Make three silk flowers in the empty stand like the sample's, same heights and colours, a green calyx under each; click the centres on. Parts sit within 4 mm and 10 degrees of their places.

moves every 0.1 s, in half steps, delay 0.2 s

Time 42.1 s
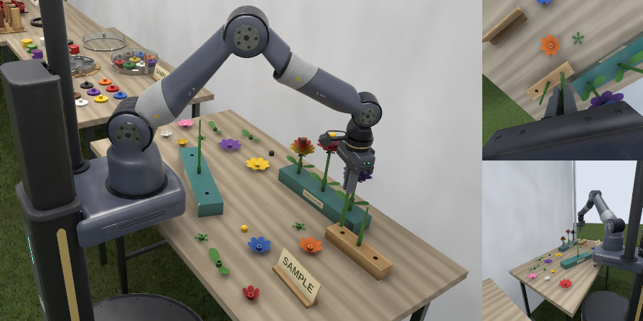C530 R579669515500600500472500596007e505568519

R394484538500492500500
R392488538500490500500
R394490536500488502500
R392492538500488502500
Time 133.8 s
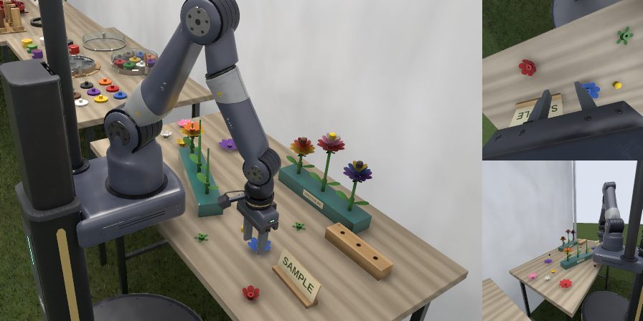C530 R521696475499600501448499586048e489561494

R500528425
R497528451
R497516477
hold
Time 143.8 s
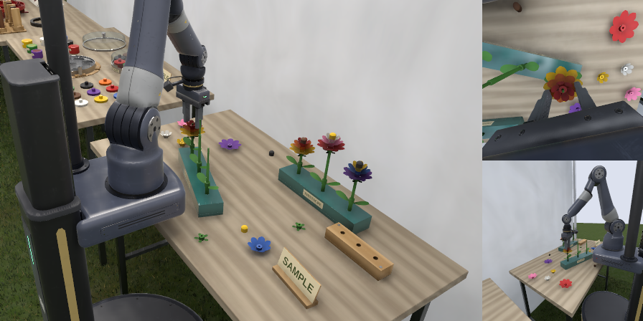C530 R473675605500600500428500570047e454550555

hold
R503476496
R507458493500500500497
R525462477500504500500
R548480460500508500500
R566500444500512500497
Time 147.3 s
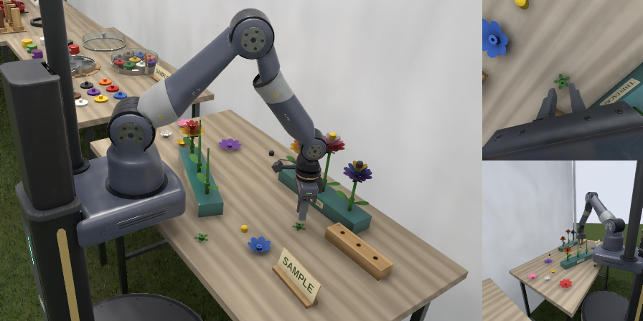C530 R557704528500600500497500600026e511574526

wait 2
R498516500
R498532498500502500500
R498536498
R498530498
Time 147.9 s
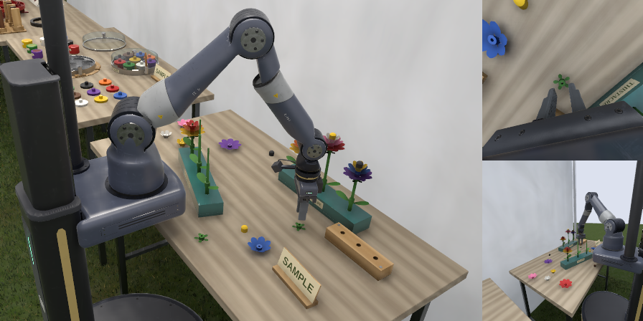C530 R557707528500600500497500600026e513577526

R498522500
R500514500
R500508500
hold
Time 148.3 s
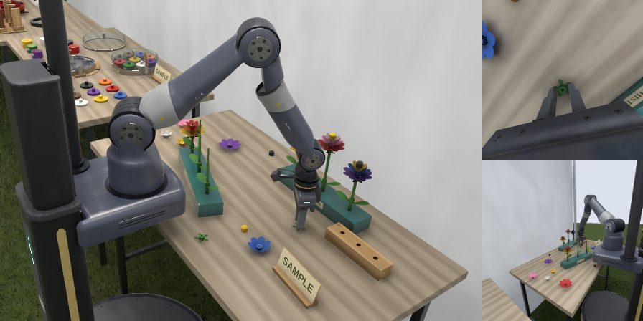C530 R557713528500600500498500600026e516580526

hold
R498500500500500500497
hold
R498498500500500500497
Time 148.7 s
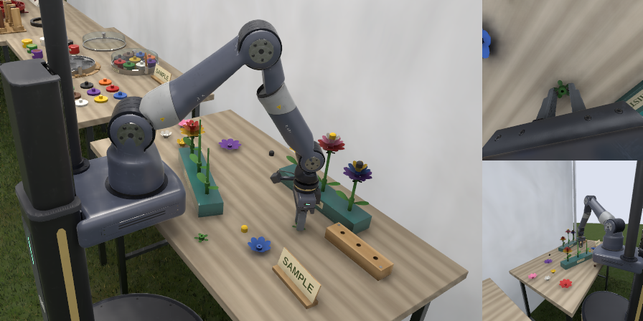C530 R557714528500600500498500600026e516581526

R500498500
R500498500502500500497
hold
R498498498500500500497
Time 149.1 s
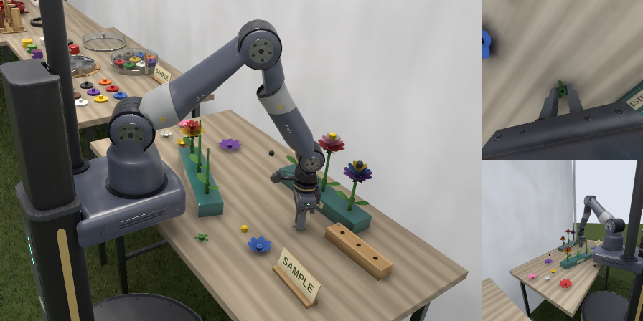C530 R557714528500600500498500600017e516581526

hold
R498500500500500500497
hold
hold
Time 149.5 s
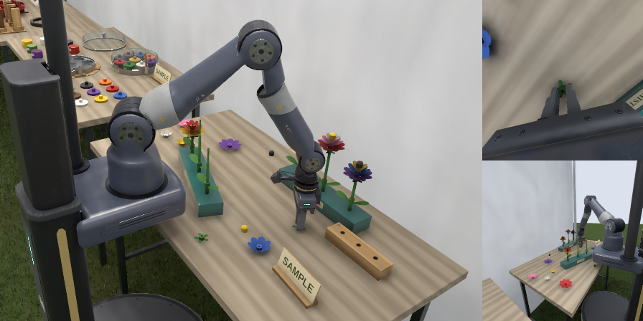C530 R557714528499600500498500600015e516581526

hold
R498476500500498498497
R492452503500496498500
R472432510500492500500
R451428518500486502500
R435430521500482500500
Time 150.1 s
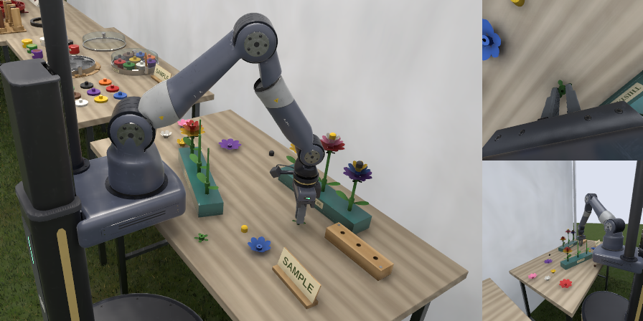C530 R554705529500600500495500600015e510574526

R424436526500480500500
R419440529500480500500
R419444529500480502500
R419446529500478502500
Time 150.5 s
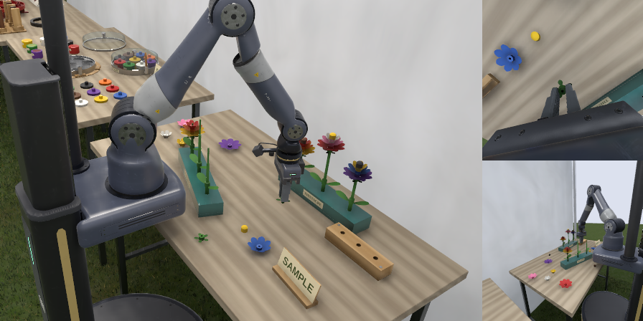C530 R539691535501600500481500598015e495560529

R419446529500478502500
R419446529500478500500
R419446529500478500500
R419446529502478502500
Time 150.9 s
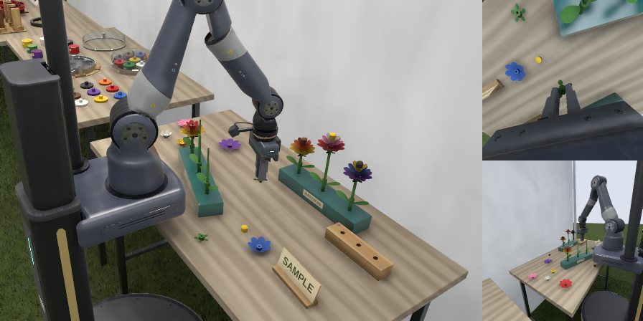C530 R522679542500600500465501594015e476550530

R419446529502480502500
R422448528500482502500
R426448526500482502500
R440456522502486502500
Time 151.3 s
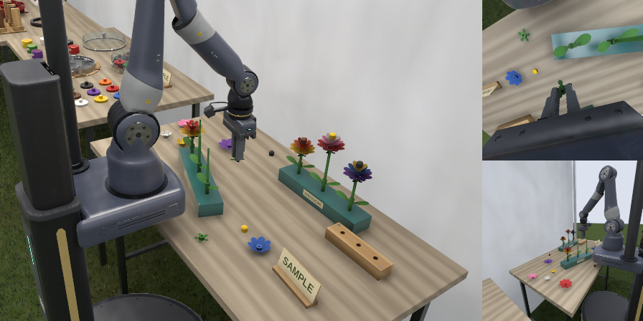C530 R505667549500600500451501587015e455544527

R457468516502492500500
R479482509
hold
R502500500500500502500
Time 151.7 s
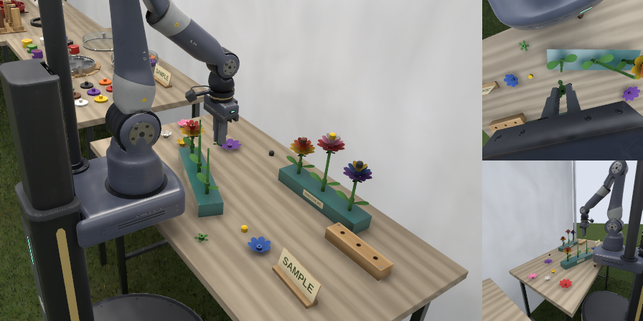C530 R495660553500600500445500583015e443543521

hold
R498500498
R489500492
R478500487
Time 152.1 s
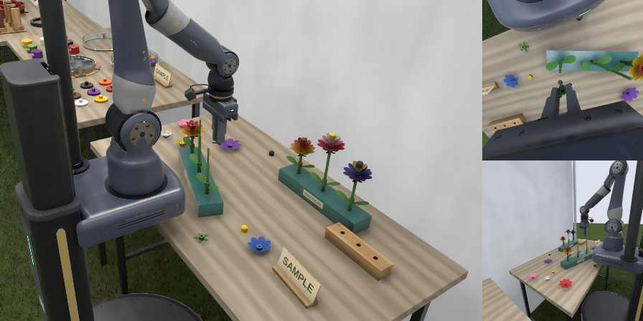C530 R495660553499600500445500583015e443543521

R472504484
R476506487
R483508490
R491508495
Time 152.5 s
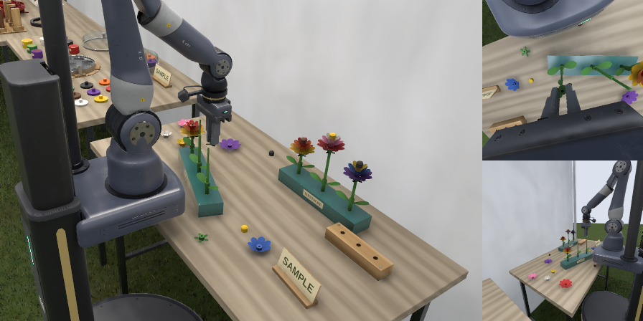C530 R490661551500600500445500583015e439543519

R496508497
R500510500
R502512500
R500514498
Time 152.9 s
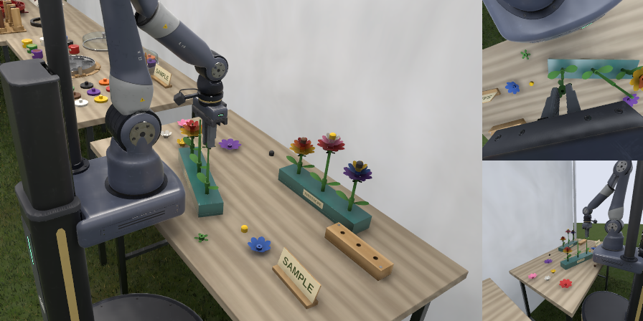C530 R489663550500600500445500583015e439543519

R500508498
hold
R500500500
hold
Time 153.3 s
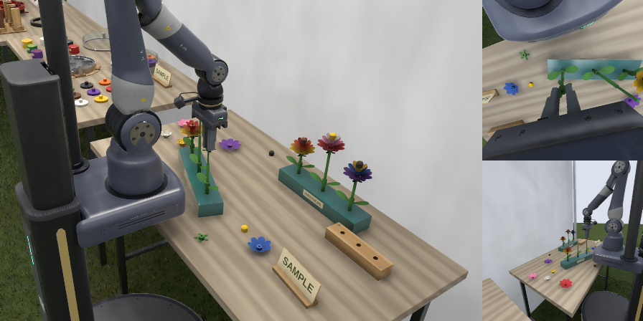C530 R489665550500600500445500583015e441543520

hold
hold
R502500498
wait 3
R500516498
R500532498
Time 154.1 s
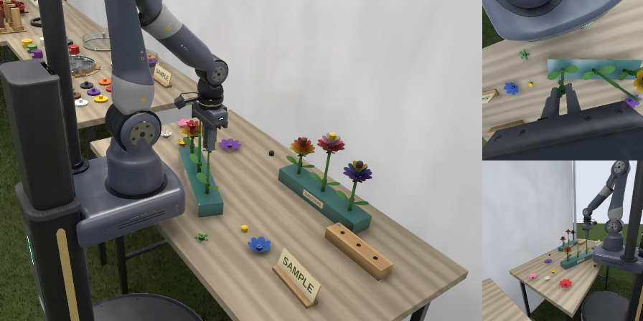C530 R489665550500600500445500583015e441543520

R500540500
R500540500
R500534500
R500522498
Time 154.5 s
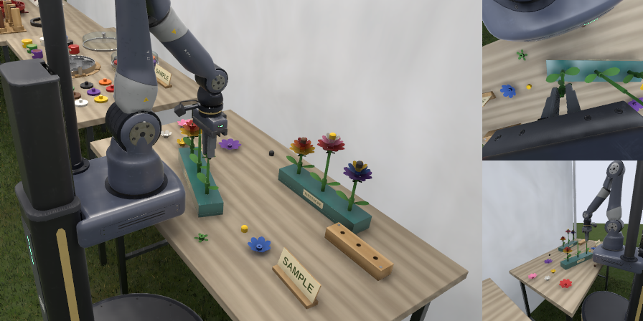C530 R489673550499600500445500583015e450543526

R500512498
R502506500500500498508
hold
hold
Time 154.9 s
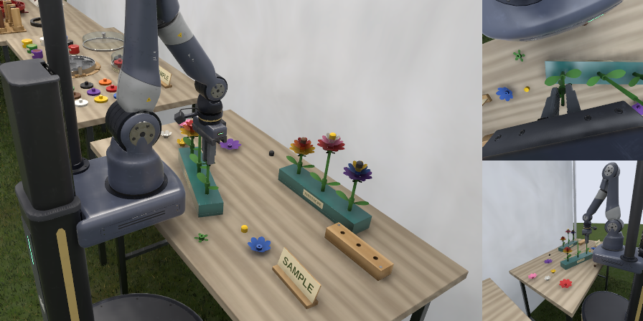C530 R489676550500600500445500583021e453544528

hold
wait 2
R500472498
R500446498
R500436500
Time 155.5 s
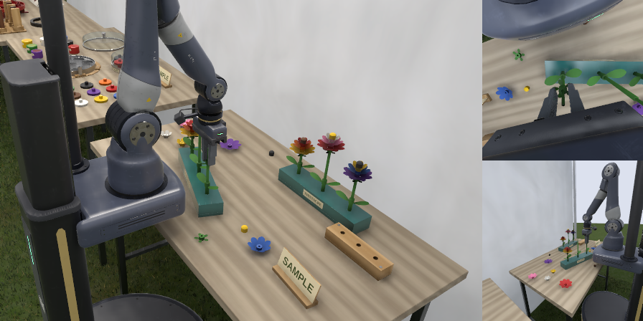C530 R489676550500600500445500583023e451543526

R503440505
R513466520
R523496537500500502540
R532526559500500502540
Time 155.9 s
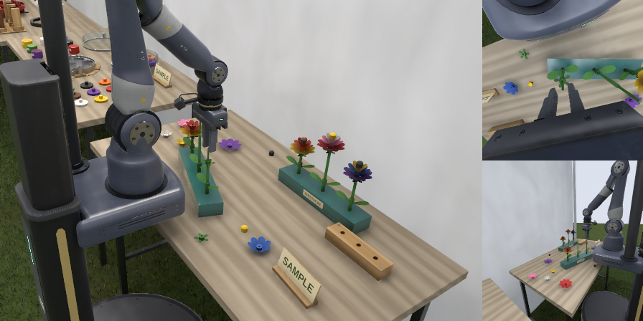C530 R490663551501600500445500583023e441543520

R536542576500498500540
R531550585500494500540
R526554590502490500540
R524552592502484500534
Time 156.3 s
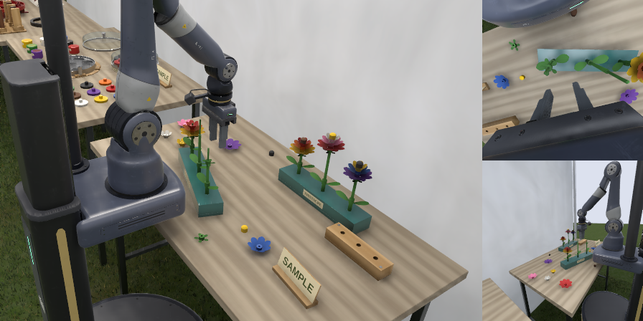C530 R497669564500600499444500583050e457545534

R522550594502478500500
R515546595502474498500
R513544597502472498500
R509540598500472500500
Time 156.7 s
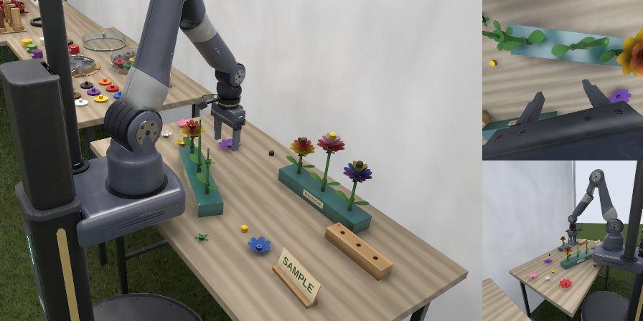C530 R502680584499600500433500574086e470553552

R507538600500472500500
R505538600502472500500
R502536601502472500500
R500534601502476500500
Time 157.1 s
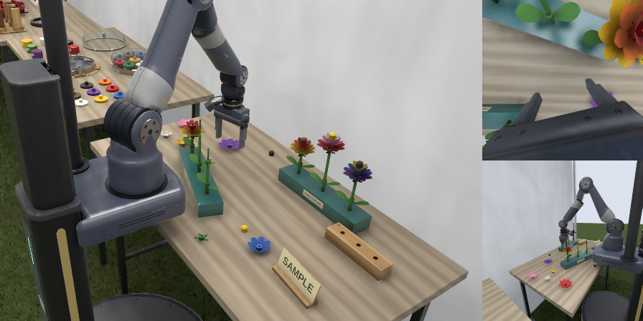C530 R505689606500600499419500559088e475563568

R499532599502480500500
R497532598502486500500
R493534594
R492534572
